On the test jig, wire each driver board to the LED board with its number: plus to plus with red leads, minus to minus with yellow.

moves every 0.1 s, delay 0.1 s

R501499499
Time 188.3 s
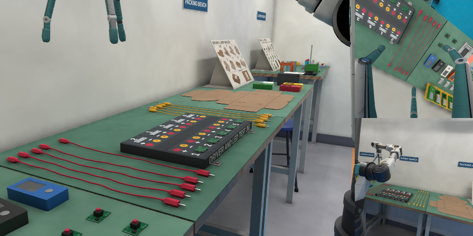C514 R457502423500600500456500410175t500404700i583548700m417548700e530444477

R500499497t500506500i495497500m505497500
R499499496t500512500i490494500m510494500
R499499495t500512500i490494500m510494500
Rt500511500i491495500m509495500
Rt500511500i490495500m510495500
Rt500511500i491495500m509495500
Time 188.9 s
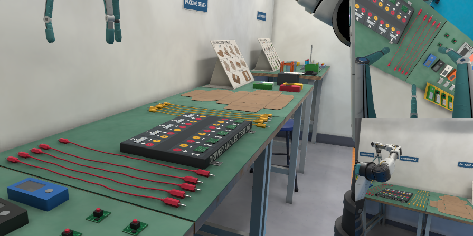C514 R457502422500600500456500410148t500420700i570540700m430540700e530444476

Rt500511500i491495500m509495500
Rt500511500i491494500m509494500
Rt500511500i491494500m509494500
Rt500511500i490494500m510494500
R501499497t500511500i490495500m510495500
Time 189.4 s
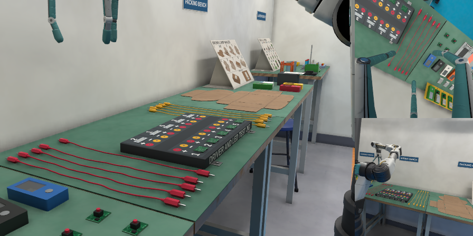C514 R457502422500600500456500410112t500439700i555531700m445531700e530444476

Rt500511500i490495500m510495500
Rt500512500i490494500m510494500
Rt500512500i490494500m510494500
Rt500512500i490494500m510494500
Rt500512500i490494500m510494500
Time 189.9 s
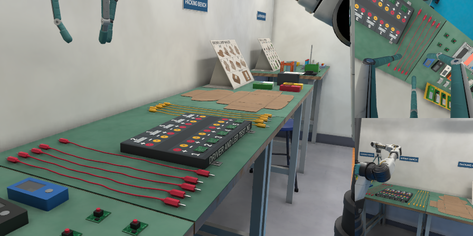C514 R457502421500600500456500410075t500458700i539522700m461522700e530444476

Rt500512500i489494500m511494500
Rt500513500i489494500m511494500
Rt500513500i489494500m511494500 B500508500
Rt500506500i489493500m511493500 B501523500
Rt500505500i495497500m505497500 B501539500
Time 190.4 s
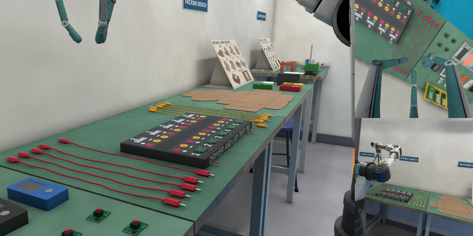C514 R456501421500600499456499410036t500479700i522513700m478513700e528444472

Ri495497500m505497500 B501549500
Rt500507498i494497498m506497498 B501552499
Rt500501500i498499500m502499500 B501547499
B501535500
B501517500
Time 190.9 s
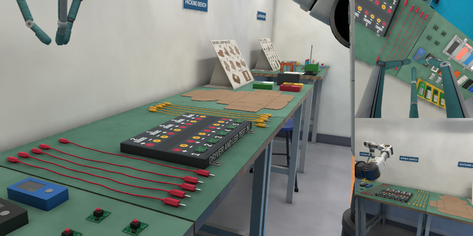C514 R443502395501600501456501410021t500484699i514508699m486508699e516444449

hold
hold
hold
hold
hold
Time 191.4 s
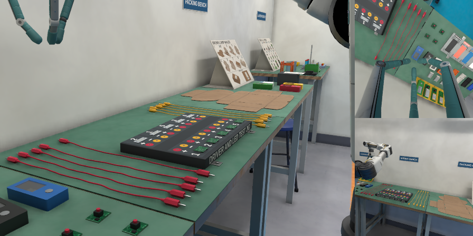C514 R444501398500600499456499410023t500482700i515509700m485509700e517444452

hold
hold
hold
hold
hold
